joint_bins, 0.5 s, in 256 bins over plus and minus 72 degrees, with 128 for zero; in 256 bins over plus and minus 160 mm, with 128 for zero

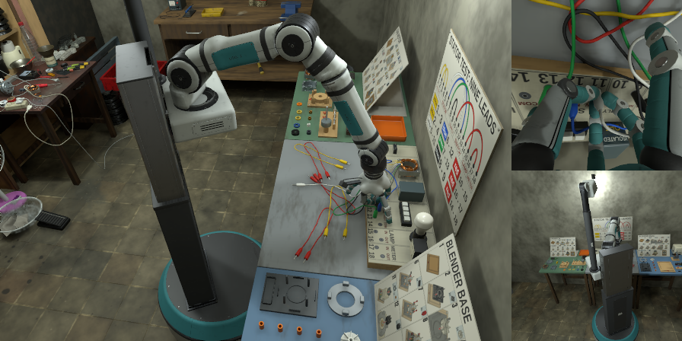R joints 35 64 86 25 25 -77, 576 -305 47, 19 8 -98, 92 34 21, 7, tips 0 -8 142, 89 -29 145, 9 9 144, -9 9 143, -89 -29 144. Torso joints 840. Base. Camera -13 -1097 1017, 17 74 -66, 96 -28 -7

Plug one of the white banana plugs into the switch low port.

128 130 126 128 128 128 10 128 128 128 128 128 128 128 128 128 128 128 128 128 128 128 128 128 128 128
